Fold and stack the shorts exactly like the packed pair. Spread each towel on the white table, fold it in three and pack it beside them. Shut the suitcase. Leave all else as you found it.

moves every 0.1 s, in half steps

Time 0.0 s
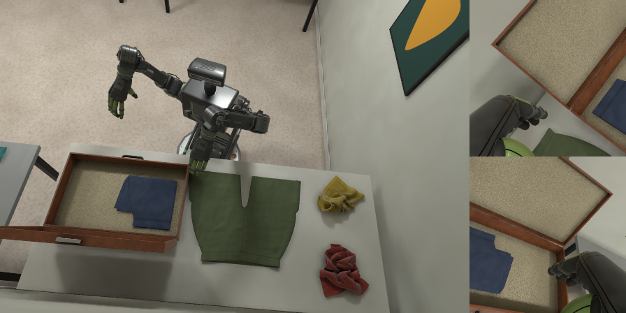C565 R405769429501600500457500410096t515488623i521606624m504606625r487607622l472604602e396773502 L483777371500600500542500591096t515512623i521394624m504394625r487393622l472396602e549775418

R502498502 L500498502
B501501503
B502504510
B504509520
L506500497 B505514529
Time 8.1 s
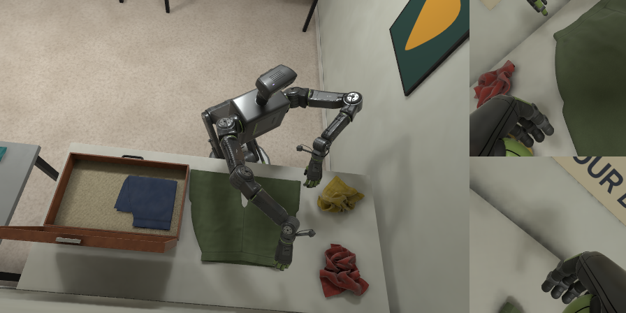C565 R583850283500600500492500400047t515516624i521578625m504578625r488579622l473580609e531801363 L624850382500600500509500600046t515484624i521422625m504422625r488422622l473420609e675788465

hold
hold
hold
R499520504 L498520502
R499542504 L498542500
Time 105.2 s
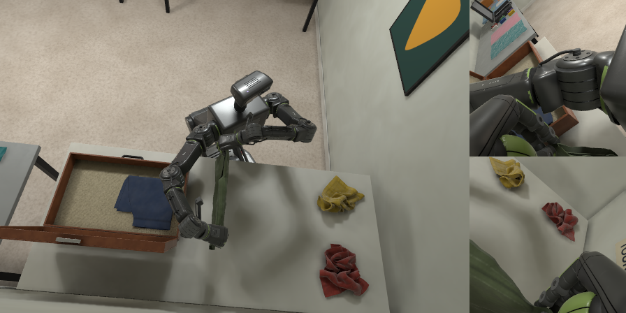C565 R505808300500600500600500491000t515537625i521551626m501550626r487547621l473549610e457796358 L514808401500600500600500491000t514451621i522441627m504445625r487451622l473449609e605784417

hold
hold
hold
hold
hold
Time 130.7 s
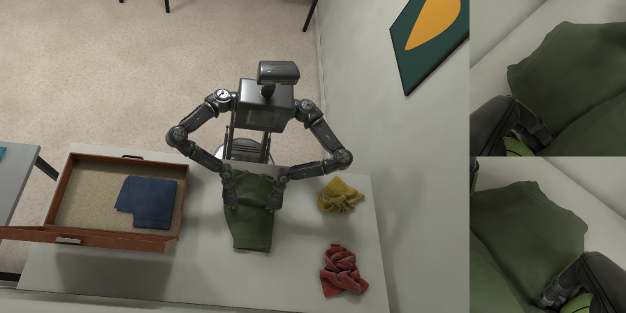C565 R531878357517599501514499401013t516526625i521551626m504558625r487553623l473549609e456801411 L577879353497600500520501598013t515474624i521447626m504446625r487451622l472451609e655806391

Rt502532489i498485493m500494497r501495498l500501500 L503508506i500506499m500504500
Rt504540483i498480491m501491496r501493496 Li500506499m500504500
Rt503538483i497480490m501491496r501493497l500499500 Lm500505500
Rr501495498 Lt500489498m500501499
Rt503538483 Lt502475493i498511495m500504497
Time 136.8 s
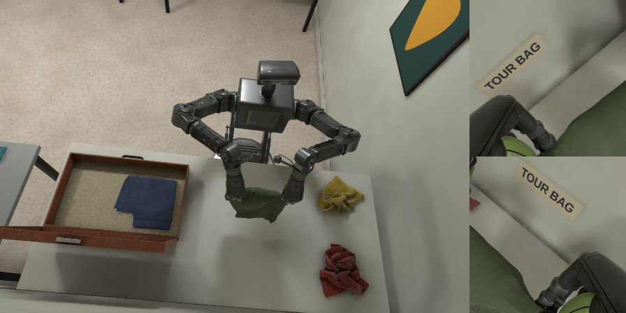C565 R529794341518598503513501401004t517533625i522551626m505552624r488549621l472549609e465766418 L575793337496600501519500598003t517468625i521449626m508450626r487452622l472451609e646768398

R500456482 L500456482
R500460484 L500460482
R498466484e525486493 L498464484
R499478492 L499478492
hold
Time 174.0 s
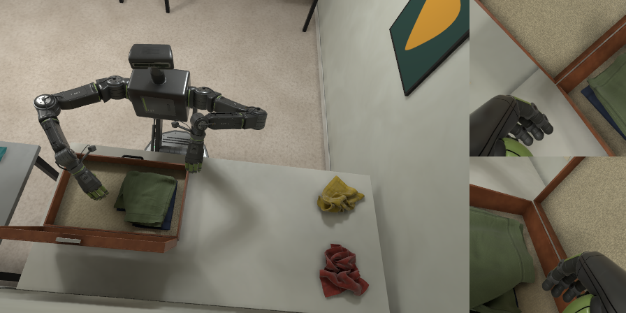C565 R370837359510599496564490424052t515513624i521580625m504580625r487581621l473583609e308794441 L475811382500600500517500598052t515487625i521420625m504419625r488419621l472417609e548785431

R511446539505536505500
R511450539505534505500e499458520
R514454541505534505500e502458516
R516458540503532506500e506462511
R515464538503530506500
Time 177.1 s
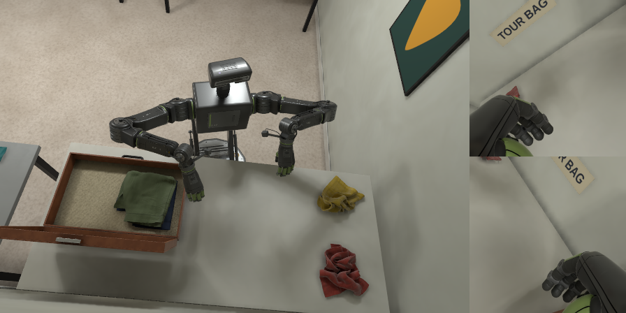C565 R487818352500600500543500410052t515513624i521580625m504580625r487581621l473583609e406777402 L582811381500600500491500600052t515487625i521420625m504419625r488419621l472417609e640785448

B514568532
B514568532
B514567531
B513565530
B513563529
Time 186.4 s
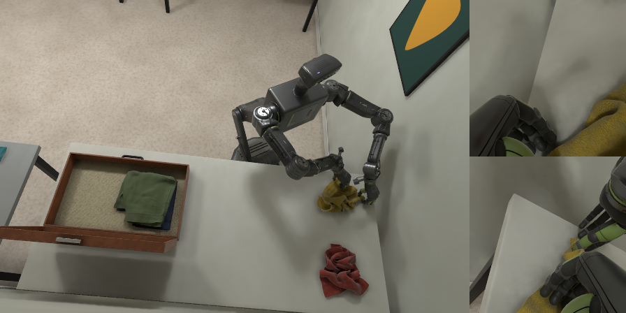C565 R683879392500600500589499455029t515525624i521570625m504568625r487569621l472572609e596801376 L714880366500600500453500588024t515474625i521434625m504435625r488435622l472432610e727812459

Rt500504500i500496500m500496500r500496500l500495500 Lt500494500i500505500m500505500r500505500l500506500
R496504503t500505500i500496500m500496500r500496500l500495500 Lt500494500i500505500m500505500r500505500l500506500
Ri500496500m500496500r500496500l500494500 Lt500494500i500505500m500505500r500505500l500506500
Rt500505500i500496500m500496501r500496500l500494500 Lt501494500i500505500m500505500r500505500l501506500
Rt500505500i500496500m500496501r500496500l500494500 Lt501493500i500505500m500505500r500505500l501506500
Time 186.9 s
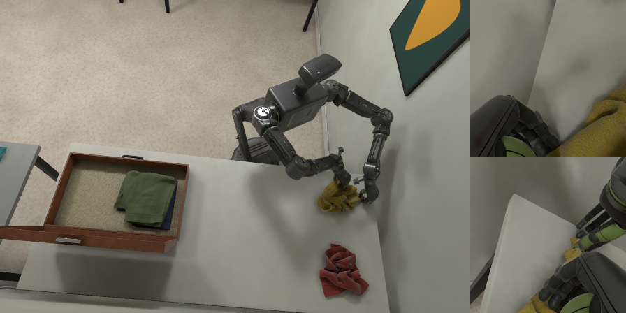C565 R683879392500600500589499455019t515529625i521564625m504563625r487563621l472563609e596801376 L714880366500600500453500588011t514468625i521441626m504443626r488443622l472442610e727812459

Rt500506500i500495500m500496500r500496500l500494500 Lt501492499i500506500m500506500r500505500l500506500
Rt500506500i500495500m500495500r500496500l500494500 Lt500492499i500506500m500506500r500505500l500506500
Rt500507499i500495500m500495500r500495500l500494500 Li500506499m500506499r500505500l500505499
Rt500508499i500495500m500495500r500495500l501494500 Lt500497499i500508498m500506499r500505500
Rt500503499i500494500m500495500r500495500l501494500 Lr500504500
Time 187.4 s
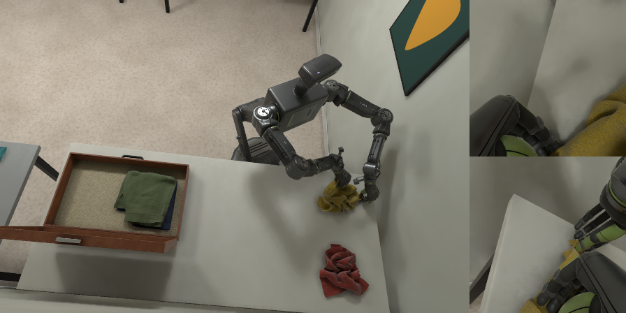C565 R684879392500600500589499455009t515534625i521559626m504558626r487556622l472553610e596801376 L714879366500600500453500588002t515465626i522446626m504449626r488451622l472451609e727812459

Ri500493499m500500499r500495500 L498504502t501489497i499505498m500503498
Ri500492499m500500499r500495500 Lt502475491i498511495m501506496
R494504503i500493499r500494500 Lt504464484i498517492m501509494
Ri500493498r501495500 Lt505461480i498520490m501511493
Rt500509498m500498500r501498500l500501500 Lt506462481
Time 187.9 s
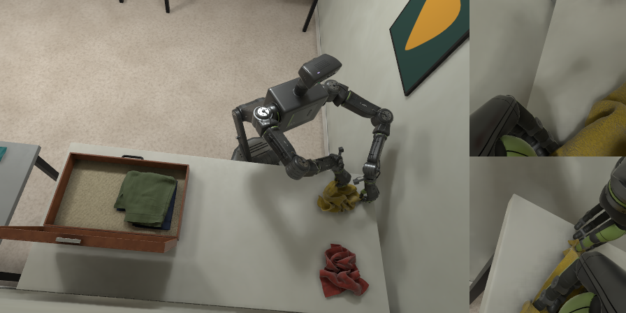C565 R683879392500600500589500455007t516533625i521552626m504558625r487549622l473549610e596801376 L714880366500600500453500588000t513463625i519447626m502449626r488453622l472451609e727812459

Rt501523492i499489495m500495498 Lm503511494
R496506501t503534485i498482492m501492497
Rt504537482i498480490m501491496
R496504501r500499499
Ri498479490l500499500 L498504500
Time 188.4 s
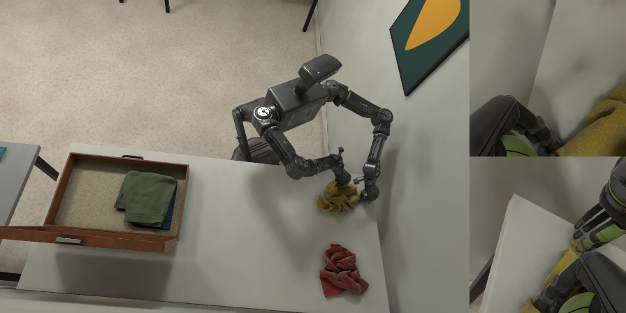C565 R683879393500600500589500455003t516536625i521552626m505554624r488549622l473550610e596801376 L715880366500600500453500588000t515462625i522447626m507448626r488453622l472451609e727812459

Rt504536482m500493497r500498500
Rr500498500
Rt504537482i498478490
Rm500492497
Ri498477490
Rm501492496
R496502501t504538481i497477489m501492496 L498502502
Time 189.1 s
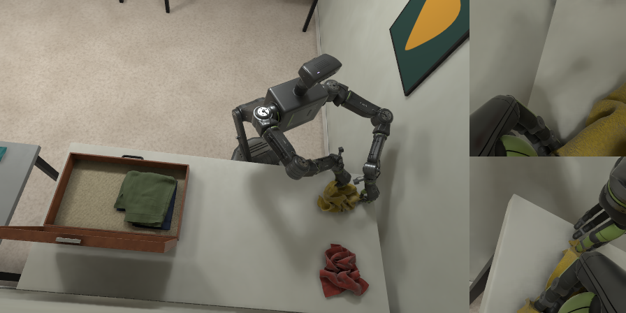C565 R683879392500600500589500455002t516535625i521551626m504553624r487548622l473549610e596801376 L715880366500600500453500588000t515462625i522447626m507448626r488453622l472451609e727812459

R492488499 L496488501
R488472498 L496474499
R483458496500498500500 L494460499500498500500i497520491
R481452496500496500500 L492454499
R479450495500496500500 L492450499
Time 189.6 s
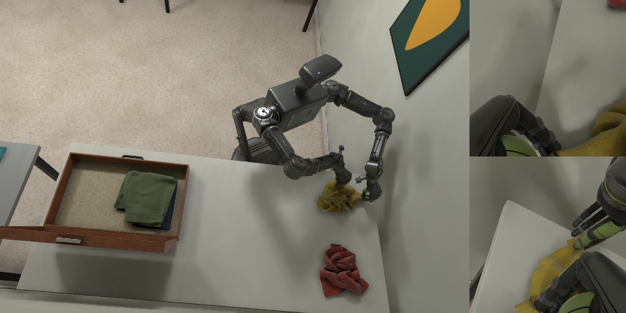C565 R680870391500600500590500456001t516536625i522552626m504552624r488547622l473549610e592796375 L714871366500600500452500588000t515462625i521447626m507448626r488453622l472451609e727809459

R477448493e473462496 L492450497500498500500
R475448491498496502500e471456498 L492450497
R474448489496492503500 L490448497498498500500
R472446490494492501500 L487444496494496501500
R468442490492492501500 L485444496494496501500e498476498
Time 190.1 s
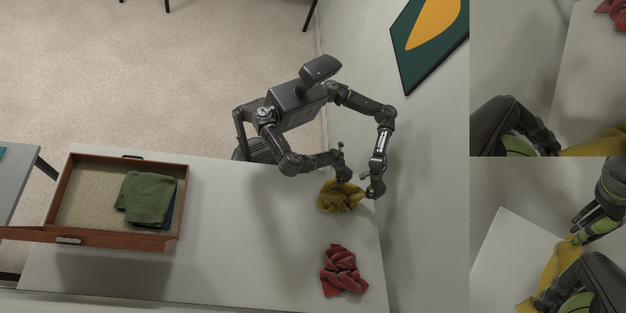C565 R673856388499600496592499461001t516536625i522552626m504552624r488547622l473549610e584785374 L711858364499600497450502587000t515462625i521447626m507448626r488453622l472451609e727804459

R466442490492490503500 L483442496494496501500e498472500
R466444488492490503500 L483442496492496501500e498476500
R464444489492490503500 L481442494492496501500e498482500
R464442487492492503500 L479442495492496501500e496480497
R462444487492492503500 L477442495492496501500e493478493
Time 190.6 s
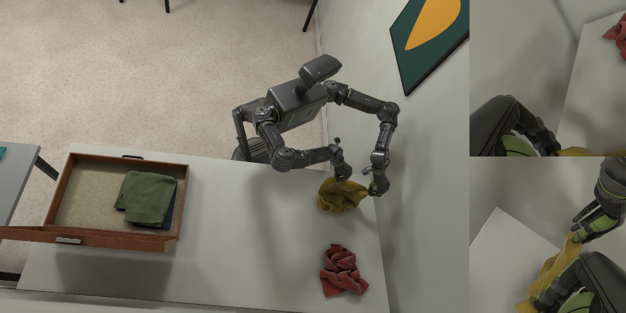C565 R664841384498599488595499470001t516536625i522552626m504552624r488547622l473549610e572775374 L707842363498599490447508584000t515462625i521447626m507448626r488453622l472451609e726797459

R460446485494490503500 L475444495492496501500e493480493
R460446485494490501500 L475446493492496501500e490478489
R460448485492490501500 L475446493492496501500
R460452487492492503500 L473448496492496501500
R460454487492492503500 L473450496492496501500
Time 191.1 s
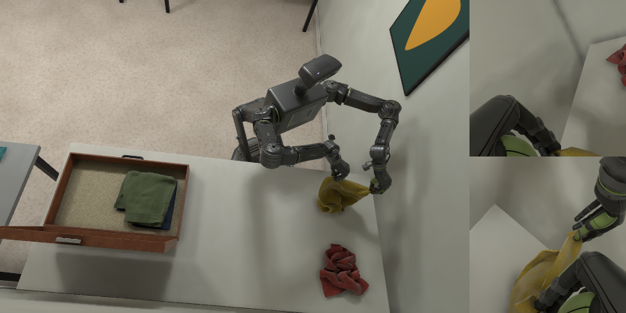C565 R654827380497598482598499478001t516536625i522552626m504552624r488547622l473549610e559770376 L700828360498598482443514581000t515462625i521447626m507448626r488453622l472451609e724791457

R462456487494492503500 L475454493494496501500
R462458485494492503500 L475456493494496501500
R462462487494492503500 L475458495494496501500
R464464489494494503500e461492509 L477460495494496501500
R466468488494494503500e465492511 L477464495494498501500
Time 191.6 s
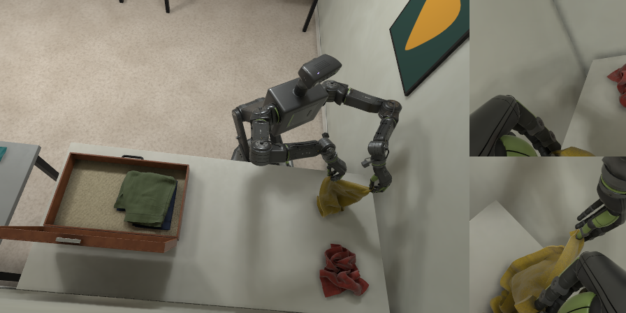C565 R644817376497597476599499485001t516536625i522552626m504552624r488547622l473549610e547768378 L694817358497597476440517578000t515462625i521447626m507448626r488453622l472451609e721787454

R470472490496494501500 L479468497494498501500m498513493
R481484494498498500500 L490480499
R494492499 Lt505463481i498521490
Lm503512494
Li498522490
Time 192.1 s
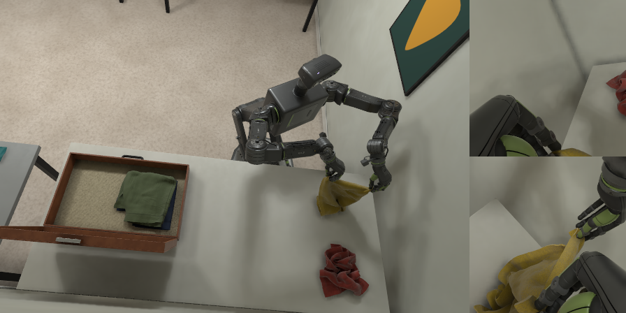C565 R641814374497597474599499487001t516536625i522552626m504553625r488547622l473549610e543768379 L692814357497597475440519578000t515461625i522447626m502450626r488453622l472451609e720785453

Lt505463481
hold
Lt505462481
hold
Lm502512494
hold
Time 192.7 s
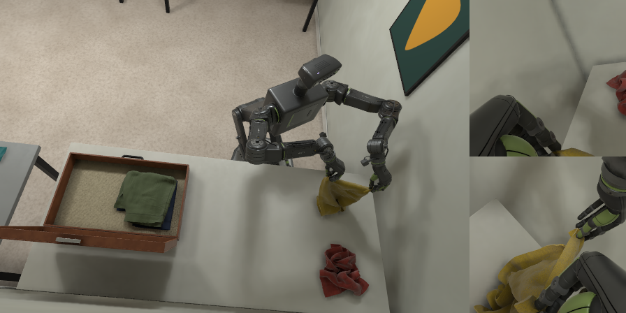C565 R641814374497597474599499487001t516536625i522552626m504553625r488547622l473549610e543768379 L692814357497597475440519578000t515461625i521447626m501450626r488453622l472451609e720785453

hold
R496482499496500501500 L498482500496498501500t505462480
R493466493494498503500 L494466499494498501500e494484501
R488456489492498503500 L492456497492498501500e494480503
R488452487490500501500 L492452497490498501500
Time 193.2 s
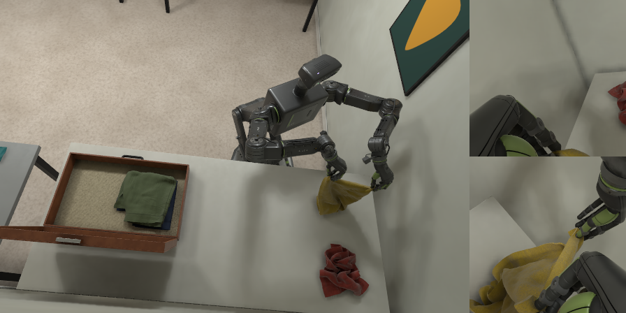C565 R639807372496595470599500488001t516537625i522552626m504553625r488547622l473549610e542766380 L691807356497595470439522576000t515461625i521447626m501450626r488453622l472451609e719782453

R488446485488500502500 L491446495488498504500
R486444484488498504500 L489444495488498504500
R483438480486498504500 L487438496488496504500
R483434478486500504500e494480515 L485434496486496504500
R481432478486500504500e494478517 L483432496484496504500
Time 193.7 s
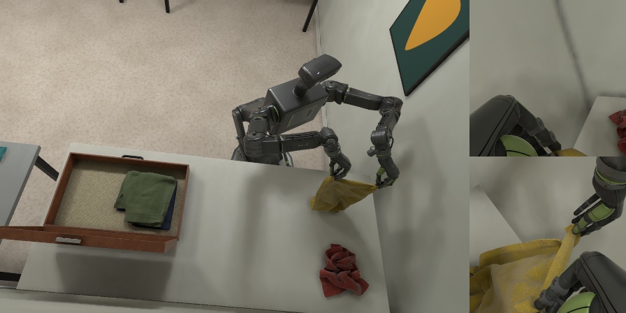C565 R635791366494591459599501489001t516537625i522552626m504553624r488547622l473549610e541762383 L687791354494591459436528571000t515461625i521447626m501450626r488453622l472451609e716777452

R479432477484498504500e494482515 L483430496484496502500
R476430475484496502500e492486513 L481430496484494502500
R474430475482494502500 L479432495484494502500
R474432473480492503500 L477434497482490502500
R472434473480490501500 L476434499480488501500e473468496
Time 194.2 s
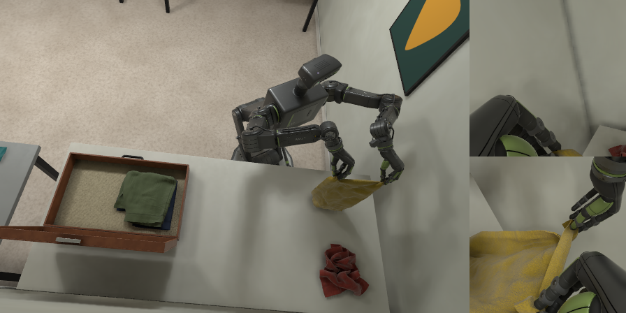C565 R629772358496583444600502495001t516537625i522553626m504552624r488547622l473549610e538758387 L682772352496583445430537561000t515461625i521446626m501450626r488453622l472451609e711771451

R470438474482488500500 L476436499480488501500i498523489
R470438476482488500500 L474440500482488500500m504512493
R475442477482490500500 L474444500484488500500
R475448477484490500500e489496508 L476448501484490500500
R477454479486490500500e489496508 L476454503484490500500
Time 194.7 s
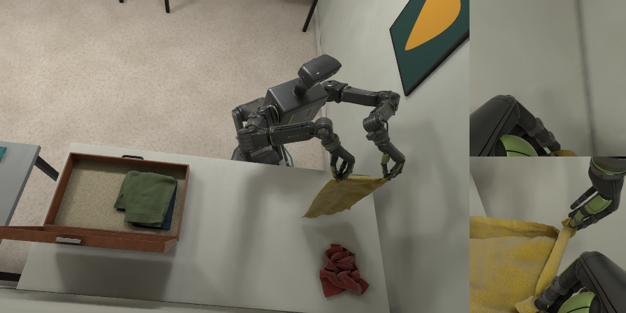C565 R622757350502573432600502505000t516538625i522553626m505547621r488547622l473549610e535758389 L675757351502573432424546547000t514461625i520446626m501450626r488453622l472451609e703763449

R479458483486492500500 L478456503486490500500
R482462484488492502500 L480462503488492500500
R484468488490494501500 L482470502490494499500
R493482495 L490482503
R498492500
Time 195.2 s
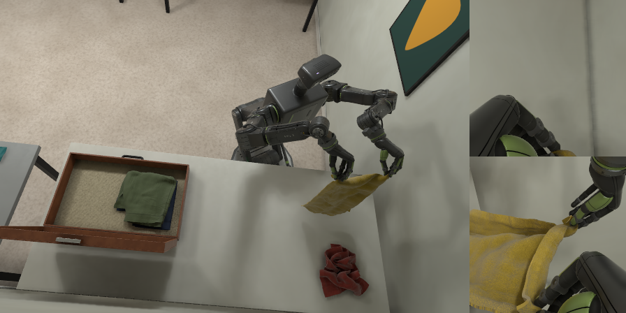C565 R618749346506567426599502510000t516539624i522554627m505546621r488547622l473549610e533758389 L671749350507567426422550538000t514461625i520446626m501450626r488453622l472451609e697759447

R503496504498500500500
hold
hold
hold
R501498506 L501498504
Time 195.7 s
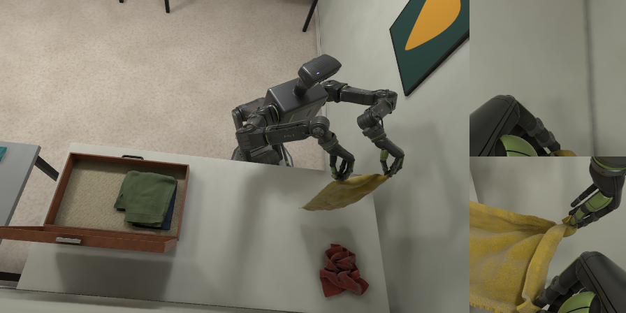C565 R618749346506567426599503510000t516539624i522554627m505546621r488547622l473549610e533758389 L671749350506567426422550539000t514461625i520446626m501450626r488453622l472451609e697759447

L503498506
R503498506
hold
hold
hold
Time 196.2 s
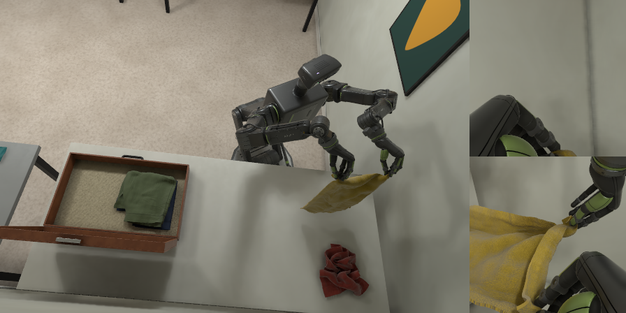C565 R618749346506567426599503510000t516539624i522554627m505546621r488547622l473549610e533758389 L671749351506567426422550539000t514461625i520446626m501450626r488453622l472451609e698759447

hold
hold
hold
hold
hold
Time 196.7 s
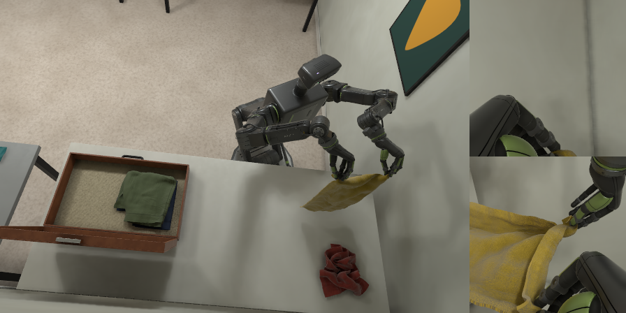C565 R618749346506567426599503510000t516539624i522554627m505546621r488547622l473549610e533758389 L671749351506567426422550539000t514461625i520446626m501450626r488453622l472451609e698759447

hold
hold
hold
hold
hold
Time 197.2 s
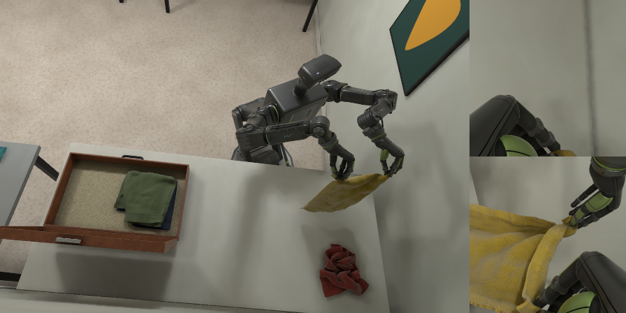C565 R618749346506567426599503510000t516539624i522554627m505546621r488547622l473549610e533758389 L671749351506567426422550539000t514461625i520446626m501450626r488453622l472451609e698759447

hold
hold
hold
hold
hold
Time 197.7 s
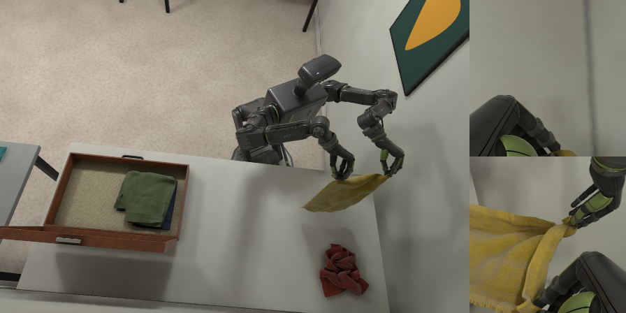C565 R618749346506567426599503510000t516539624i522554627m505546621r488547622l473549610e533758389 L671749351506567426422550539000t514461625i520446626m501450626r488453622l472451609e698759447

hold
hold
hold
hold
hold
